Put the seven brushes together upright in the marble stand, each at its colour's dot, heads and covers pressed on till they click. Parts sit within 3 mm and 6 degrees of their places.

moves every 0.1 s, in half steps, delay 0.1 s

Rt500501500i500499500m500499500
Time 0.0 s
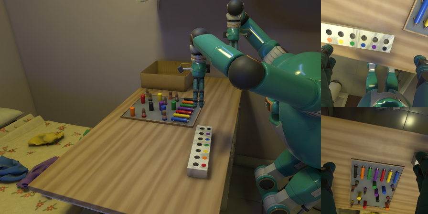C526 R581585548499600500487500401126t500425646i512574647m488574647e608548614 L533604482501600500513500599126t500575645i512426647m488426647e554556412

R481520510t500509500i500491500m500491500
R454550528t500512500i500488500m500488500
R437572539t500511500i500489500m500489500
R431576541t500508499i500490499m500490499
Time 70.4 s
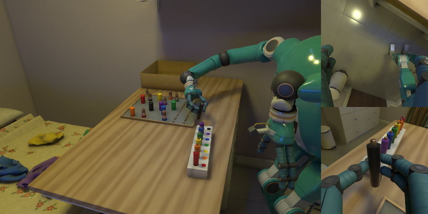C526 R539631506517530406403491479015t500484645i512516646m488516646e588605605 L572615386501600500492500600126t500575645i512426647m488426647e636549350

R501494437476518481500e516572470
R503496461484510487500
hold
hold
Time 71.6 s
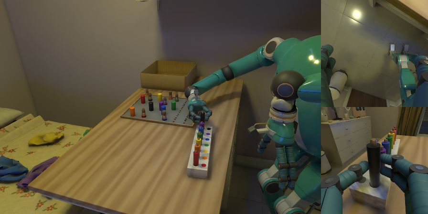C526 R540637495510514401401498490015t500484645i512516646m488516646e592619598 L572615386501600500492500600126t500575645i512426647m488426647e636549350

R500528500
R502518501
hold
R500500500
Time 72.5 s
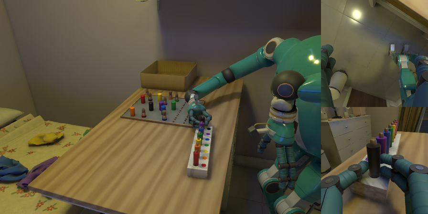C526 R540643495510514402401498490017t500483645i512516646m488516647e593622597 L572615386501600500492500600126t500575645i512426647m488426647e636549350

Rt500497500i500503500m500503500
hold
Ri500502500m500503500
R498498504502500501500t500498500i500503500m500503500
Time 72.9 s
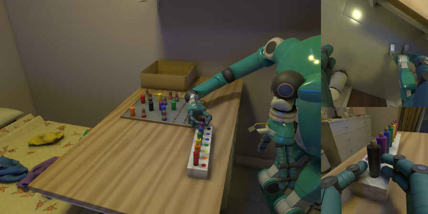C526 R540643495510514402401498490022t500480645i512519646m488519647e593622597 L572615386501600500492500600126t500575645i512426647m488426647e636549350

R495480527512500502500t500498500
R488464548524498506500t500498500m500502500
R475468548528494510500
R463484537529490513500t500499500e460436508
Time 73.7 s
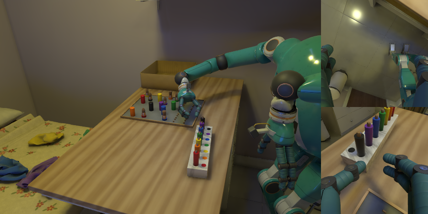C526 R527637510514551415404487476028t500477645i512522646m488522647e581601600 L572615386501600500492500600126t500575645i512426647m488426647e636549350

R451496524529488518500
R453498525530488516500
R453496525530486516500
R453496525529486518500
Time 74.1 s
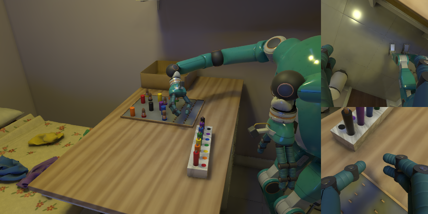C526 R517637515514568428408482465028t500477645i512522646m488522647e574595595 L572615386501600500492500600126t500575645i512426647m488426647e636549350

R453498525529486518500
R453498525529488518500
R454496523531488519500
R453498525532488517500
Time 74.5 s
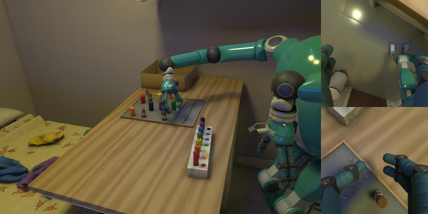C526 R505637522509585449416479450028t500477645i512522646m488522647e566587586 L572615386501600500492500600126t500575645i512426647m488426647e636549350

R453498525530488516500
R453498525529486518500
R454498523529486518500
R454498523531488519500
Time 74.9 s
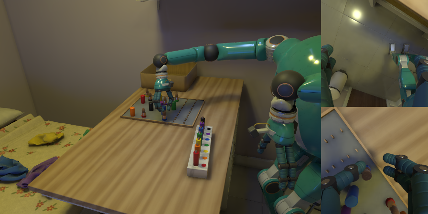C526 R495637528502595469424482438028t500477645i512522646m488522647e561582578 L572615386501600500492500600126t500575645i512426647m488426647e636549350

R456498524531488519500e482472466
R453498525529486518500
R453498525529488518500
R454502523529488518500
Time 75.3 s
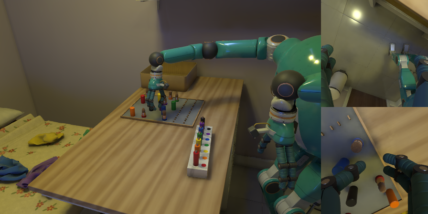C526 R486636533493599488431486429028t500477645i512522646m488522647e558578572 L572615386501600500492500600126t500575645i512426647m488426647e636549350

R453500525529488518500
R455500526529488518500
R455498526531486519500
R456498524529488518500
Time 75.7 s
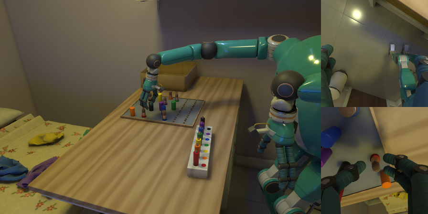C526 R474636540478597512441496419028t500477645i512522646m488522647e555576562 L572615386501600500492500600126t500575645i512426647m488426647e636549350

R473500513518492509500
R491500504
hold
hold
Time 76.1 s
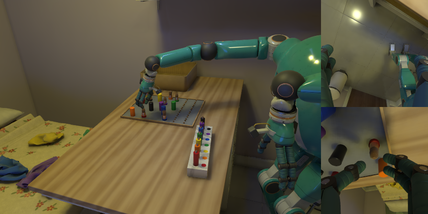C526 R470636542473595518444500417028t500477645i512522646m488522647e555576559 L572615386501600500492500600126t500575645i512426647m488426647e636549350

R496514503
R493528505t500504499i500497499m500497499
R495542504t500501500i500499500m500498500
R499548502t500504499i500497499m500496499
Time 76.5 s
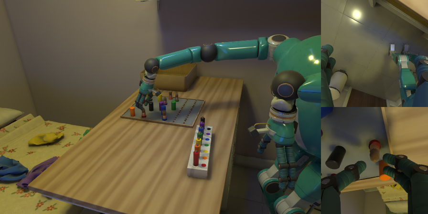C526 R469640543473595518444500417025t500479645i512521646m488521646e554578558 L572615386501600500492500600126t500575645i512426647m488426647e636549350

R500546500t500499500i500501500m500501500
R498534499t500504499i500497499m500497499
R500518500t500499501i500501501m500501501
hold
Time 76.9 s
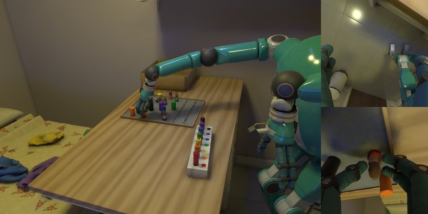C526 R469649543473595518444500417022t500481644i512519646m488519646e555583556 L572615386501600500492500600126t500575645i512426647m488426647e636549350

Ri500501501
hold
Rt500504500i500496500m500495500
Rt500505500i500495500
R500502500t500505500i500495500m500494500
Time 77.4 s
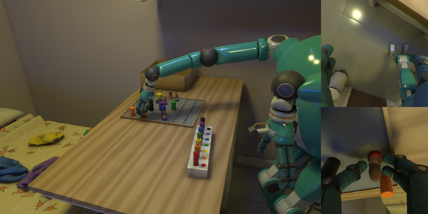C526 R469649543473595518444500417021t500481645i512519647m488518647e555583556 L572615386501600500492500600126t500575645i512426647m488426647e636549350

Rt500505500i500495500m500494500
R500496500t500501500i500498500m500494500
R501464498t500507497i500495498m500495498
R502432492t500521490i500484493m500485493
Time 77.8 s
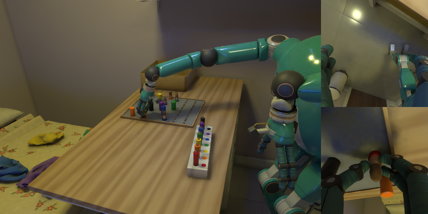C526 R469648543473595518444500417014t500483646i512516647m488514648e555582557 L572615386501600500492500600126t500575645i512426647m488426647e636549350

R515430467500492500500t500526486i500481491m500481490e501456523
R531448437498484499500i500481491
R541464418496482498500t500524487i500479491m500481491
R545474411496480498500
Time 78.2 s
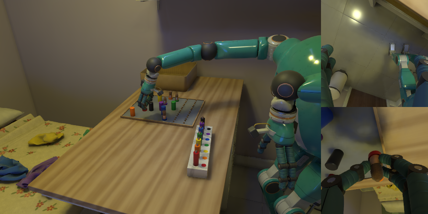C526 R473636536472595516449500414010t500487644i512515646m488512646e555575561 L572615386501600500492500600126t500575645i512426647m488426647e636549350

R546482409496478498500
R546480409496478498500
R545480406496478498500e497486480
R545482406496478498500e495484475
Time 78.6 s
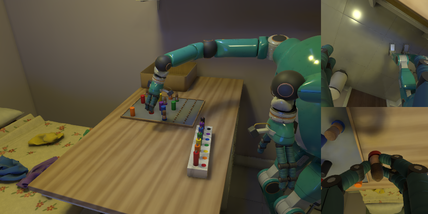C526 R484630513471595508465498406010t500487644i512515646m488512646e554572559 L572615386501600500492500600126t500575645i512426647m488426647e636549350

R546482409496478498500
R546482409496480498500
R545480406496480498500
R546482409496478498500
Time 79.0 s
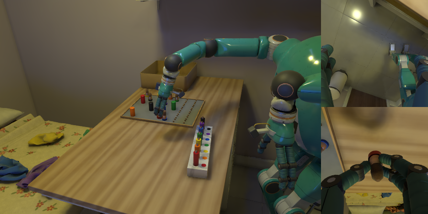C526 R493627495471596502479496402010t500487644i512515646m488512646e553571554 L572615386501600500492500600126t500575645i512426647m488426647e636550350

R546482409496478498500
R546480409496478498500e500488448
R545480406496478498500e502486445
R544482408496478498500e504488441
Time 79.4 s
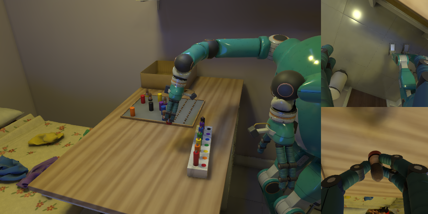C526 R503622475472596495495494400010t500487644i512515646m488512646e553569544 L572615386501600500492500600126t500575645i512426647m488426647e636549350

R546484409496480498500
R547478407496480500500
R547484407497478501500
R547482407496478500500
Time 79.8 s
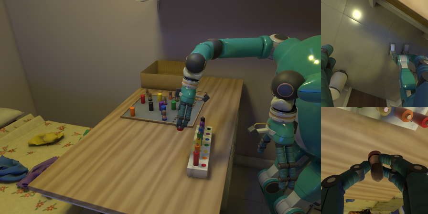C526 R513618454474596489511491401010t500487644i512515646m488512646e555567530 L572615386501600500492500600126t500575645i512426647m488426647e636549350

R546480409496478498500
R542482416496480498500
R526490446498488499500
R509496482
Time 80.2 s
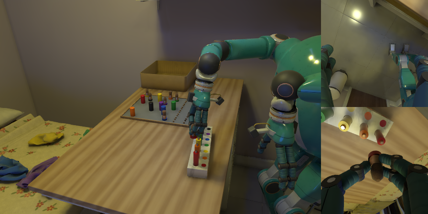C526 R523614434477596483527489404010t500487644i512515646m488512646e559566515 L572615386501600500492500600126t500575645i512426647m488426647e636549350

hold
hold
hold
hold
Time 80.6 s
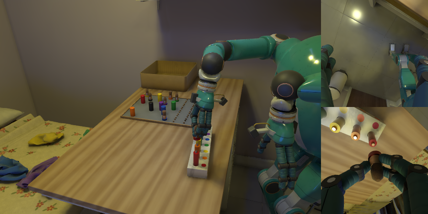C526 R525614432478596482528489405010t500487644i512515646m488512646e560566513 L572615386501600500492500600126t500575645i512426647m488426647e636549350

R496528495505500503500
R495552493512500504500
R497556492e509518478
R499546497
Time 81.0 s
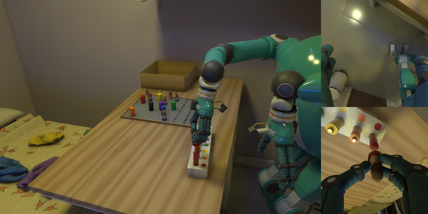C526 R524622431476596487528494404010t500487644i512515646m488512646e561569509 L572615386501600500492500600126t500575645i512426647m488426647e636549350

R500534500
R500526500
R500522500
R500528500t500526486i500476488m500478489
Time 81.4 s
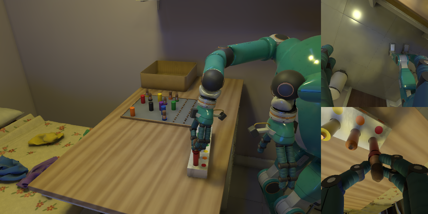C526 R524627431476596487528494404010t500487644i512515646m488512646e561571509 L572615386501600500492500600126t500575645i512426647m488426647e636549350

R499532502t500529484i500473487m500475488
R499536502t500532481i500471485m500473486
R499532502503500499500t500532480i500472487
R499532502
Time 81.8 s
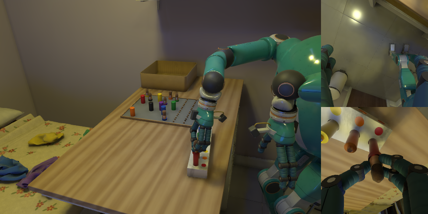C526 R524628431475596486529493404009t500487644i512515646m488512646e561572509 L572615386501600500492500600126t500575645i512426647m488426647e636549350

Rt500532480
hold
Rt500525486i500478491m500480490
R497524501t500509497i500492498m500493498
R497516501t500499500i500501500m500501500
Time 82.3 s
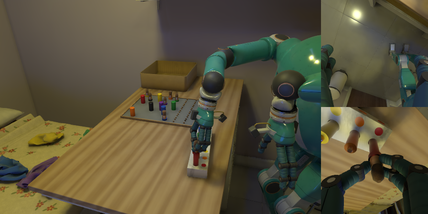C526 R524628431475596486529493404009t500487644i512515645m488512646e561572509 L572615386501600500492500600126t500575645i512426647m488426647e636549350

R499508502t500498500i500502500m500502500
R500500500t500497500i500503500m500503500
Rt500496500i500503500m500504500
R500496500t500494501i500505501m500507500
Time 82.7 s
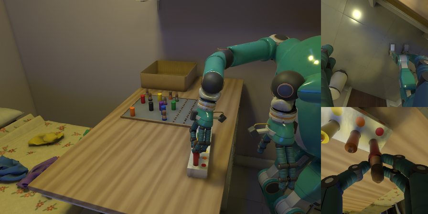C526 R524628431476596487528495404017t500483644i512519646m488516646e561572509 L572615386501600500492500600126t500575645i512426647m488426647e636550350

Ri500503501
Rt500496501
R500494500t500497501i500501500
R500460500
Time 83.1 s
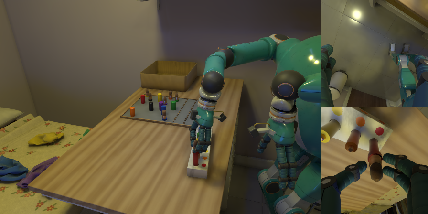C526 R524628431476596488528495404026t500478645i512522647m488521646e561572509 L572615386501600500492500600126t500575645i512426647m488426647e636549350

R500420500m500501500
R499402502
R501408512498502499500e500444504
R495440547499514497500
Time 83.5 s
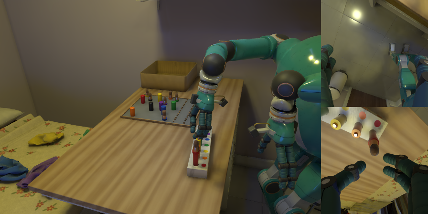C526 R524611431476596487528495404028t500477646i512522646m488522646e562565509 L572615386501600500492500600126t500575645i512426647m488426647e636549350

R491474586498526495500
R489496607498532495500
R490502610498532495500
R490504610499532493500e482502599
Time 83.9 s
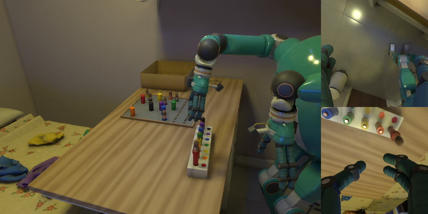C526 R522605450476597490509492401028t500477646i512522646m488522646e557560524 L572615386501600500492500600126t500575645i512426647m488426647e636549350

R490506610499532493500e489498594
R488506609498534495500
R488508609498534495500
R490512610499532493500
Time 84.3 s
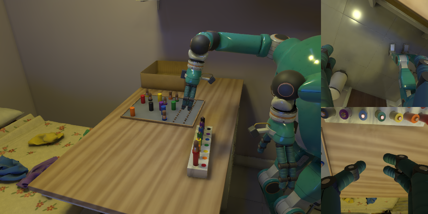C526 R520607474478597494484491402028t500477646i512522646m488522646e554561545 L572615386501600500492500600126t500575645i512426647m488426647e636549350

R490514610499532493500
R489518607498532495500
R490520610498532495500
R491520608498532495500e526504579
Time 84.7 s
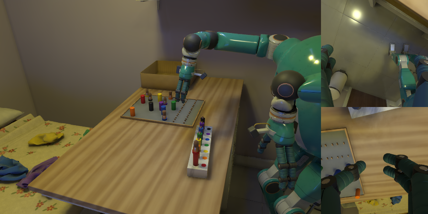C526 R517611501482598498458490410028t500477646i512522646m488522646e557564570 L572615386501600500492500600126t500575645i512426647m488426647e636549350

R488520609498534495500e529502574
R488520609498534495500e532504571
R490522610498532495500e536506569
R491520608498532495500e537504563
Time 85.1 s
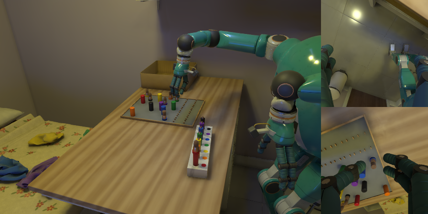C526 R515615522486599500438491422028t500477646i512522646m488522646e563565582 L572615386501600500492500600126t500575645i512426647m488426647e636549350

R489520607498532495500e538504556
R491524608498532495500e538506552
R490526605498532495500e538504547
R490532605499532493500e532506537
